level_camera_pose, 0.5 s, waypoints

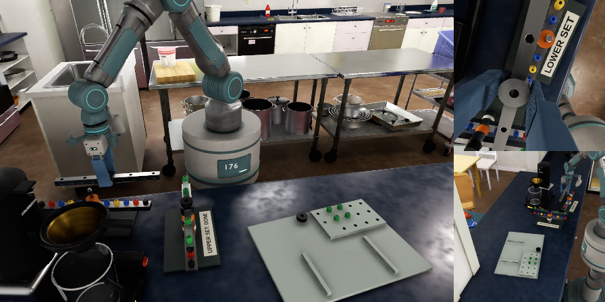R -357 525 740, 1 100 0, -8 0 100, 39. Base. Camera 720, -1 52 86, 100 1 0
R411631435501600500492500600039 B500500500

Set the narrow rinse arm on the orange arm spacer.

R391637441500600500498500600029
